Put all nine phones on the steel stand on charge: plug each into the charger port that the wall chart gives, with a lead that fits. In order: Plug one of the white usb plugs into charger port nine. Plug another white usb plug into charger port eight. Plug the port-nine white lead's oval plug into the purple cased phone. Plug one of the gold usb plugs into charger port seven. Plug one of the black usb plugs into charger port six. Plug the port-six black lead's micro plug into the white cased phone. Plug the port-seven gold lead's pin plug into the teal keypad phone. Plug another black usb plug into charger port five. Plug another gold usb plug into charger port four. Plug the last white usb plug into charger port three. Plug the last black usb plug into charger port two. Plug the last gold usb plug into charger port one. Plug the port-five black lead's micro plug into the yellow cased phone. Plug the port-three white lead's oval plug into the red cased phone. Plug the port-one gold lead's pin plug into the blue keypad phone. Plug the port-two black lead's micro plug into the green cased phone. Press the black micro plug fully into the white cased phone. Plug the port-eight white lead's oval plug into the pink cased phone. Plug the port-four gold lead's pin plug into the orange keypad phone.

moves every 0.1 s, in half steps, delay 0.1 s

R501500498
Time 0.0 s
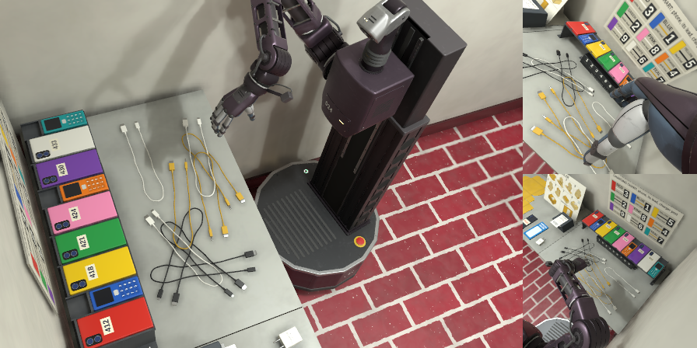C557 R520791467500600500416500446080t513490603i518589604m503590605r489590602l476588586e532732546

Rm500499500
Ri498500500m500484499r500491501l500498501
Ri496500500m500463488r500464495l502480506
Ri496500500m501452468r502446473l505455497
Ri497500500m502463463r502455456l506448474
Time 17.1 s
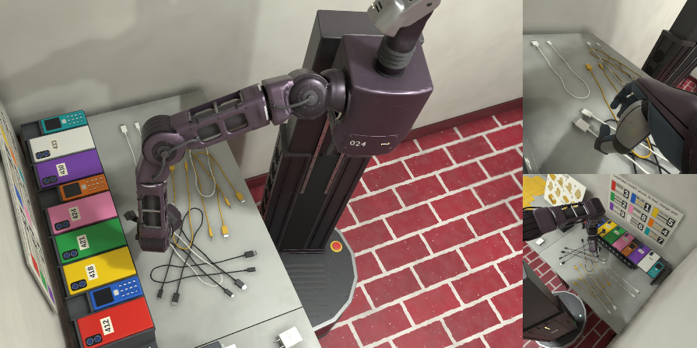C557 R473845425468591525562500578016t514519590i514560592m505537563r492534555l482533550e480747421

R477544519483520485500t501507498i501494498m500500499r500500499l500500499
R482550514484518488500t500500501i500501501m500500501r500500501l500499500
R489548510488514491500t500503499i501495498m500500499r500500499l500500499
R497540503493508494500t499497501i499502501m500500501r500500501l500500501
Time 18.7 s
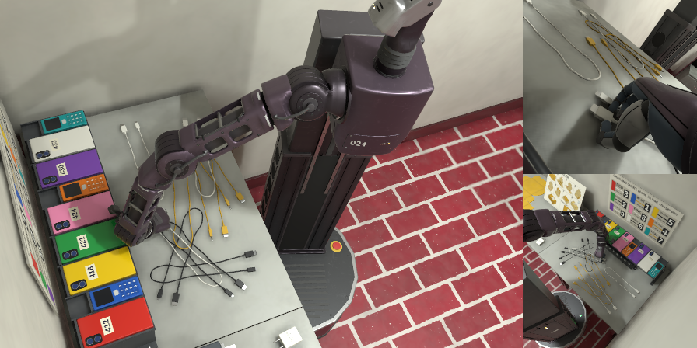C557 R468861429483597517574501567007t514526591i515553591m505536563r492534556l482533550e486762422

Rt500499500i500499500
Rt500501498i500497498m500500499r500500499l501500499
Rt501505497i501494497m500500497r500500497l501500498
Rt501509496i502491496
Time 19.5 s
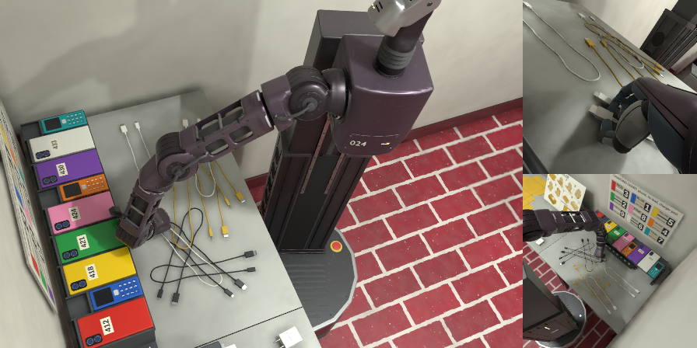C557 R468862429480595522574501567004t515527590i516551591m505537558r492533552l482533547e487763421

R502494500514500512500t501510496i501490495r500500498l500500498
R504490499
R504482501503500503500m500500498r500500498l500501498
R502470500
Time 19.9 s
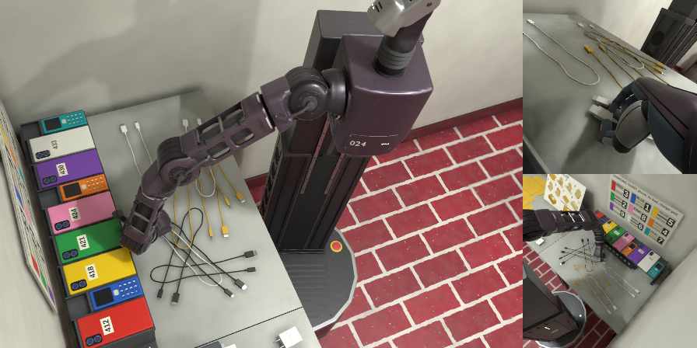C557 R468860430474592529574500567004t515527590i515551592m505537556r492533550l482533545e488763419

R502456500501500502500
R502446500m500501498r500501499l500501499
R502440500504500501500
R502442500
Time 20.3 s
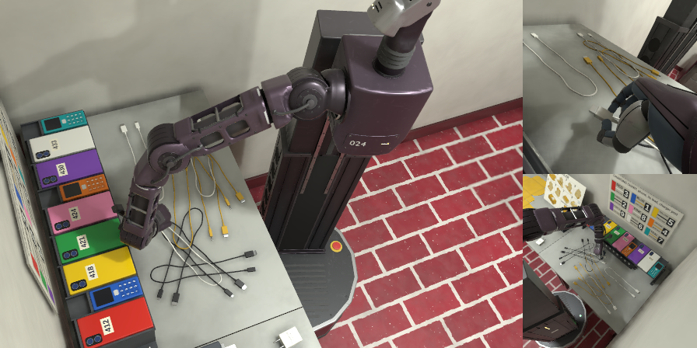C557 R468851430472591530574501567005t515527590i515551592m505537554r492534549l482534544e483754421

R502456500501500502500
Rr500501499l500500499
hold
R502498500
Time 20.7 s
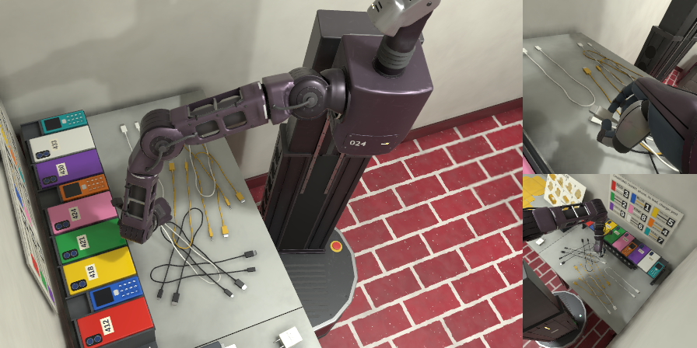C557 R468844430471591531574501567005t515527590i515551592m505538553r492535548l482535543e479746424

hold
Rr499501499
hold
R503500503500496500500
R506500508500488500500
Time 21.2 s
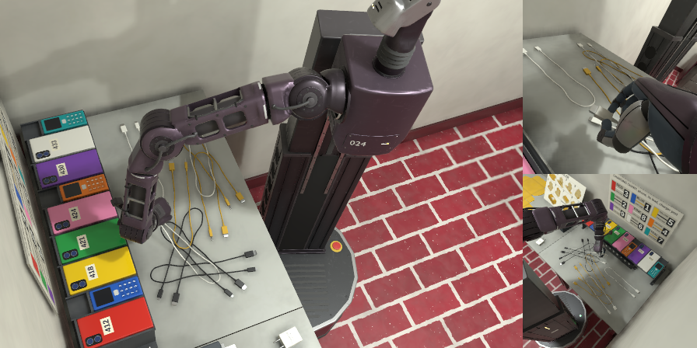C557 R468844430471591531574501567005t515527590i515551592m505538553r491536547l481535543e479746424

R511500515500478500500
R513500522500470500500
R514502526502466500500
R514502528502464500500
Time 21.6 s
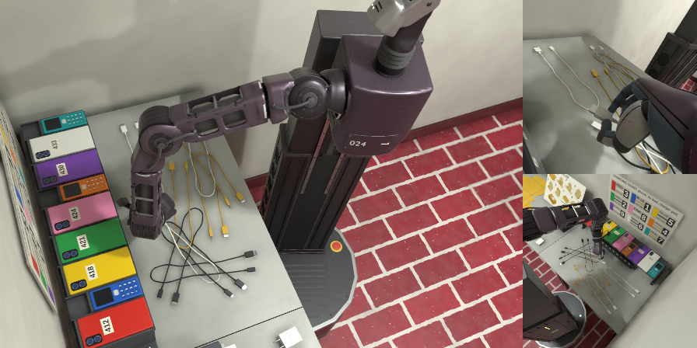C557 R469844433467591525562501579005t515527590i515551592m505538553r491536547l481535543e478745425

R514502528500464500500
R513502530500464500500
R513502530500464500500
R511502531500466500500
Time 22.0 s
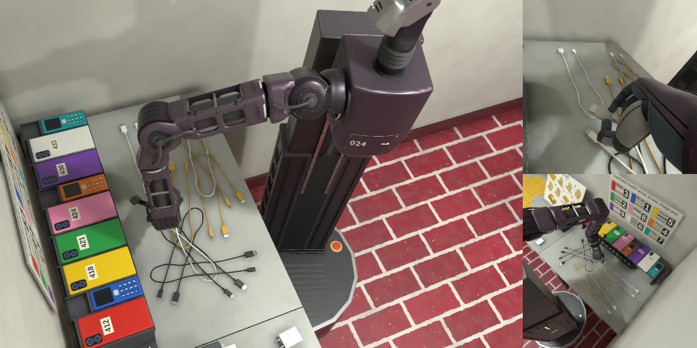C557 R472845439461591516539500592005t515527590i515551592m505538553r491536547l481535543e478743426

R510502533500466500500
R508502533500464500500
R508502533502464500500
R508502535500464500500
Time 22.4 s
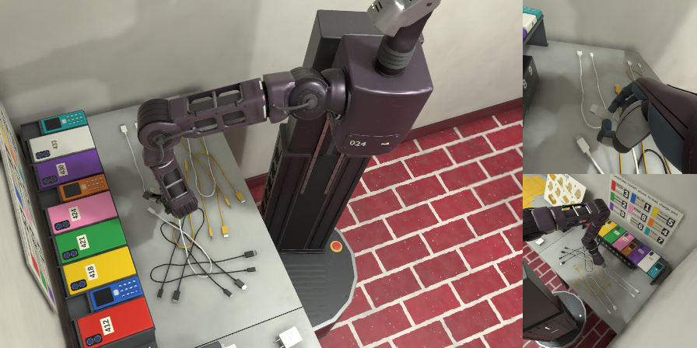C557 R473846446458591506514500599005t515527590i515551592m505538553r491536547l481535543e477743428

R508504535500464500500
R505504536500464500500
R505504538502464500500e504514499
R504504536500466500500e506518499
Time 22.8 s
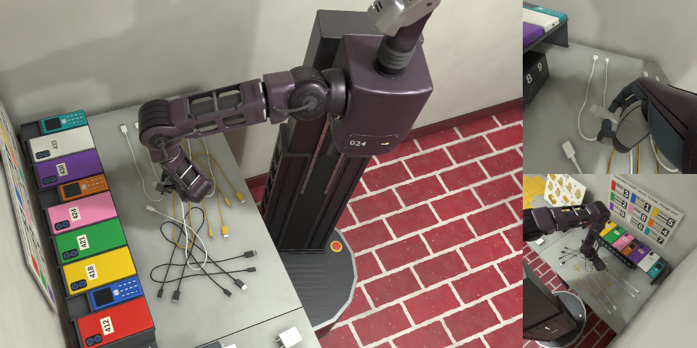C557 R474847453458591495489500599005t515527590i515551592m505538553r491536547l481535543e478745429

R503504538500470500500
R504504542500478500500
R502504542500486500500
R503504540
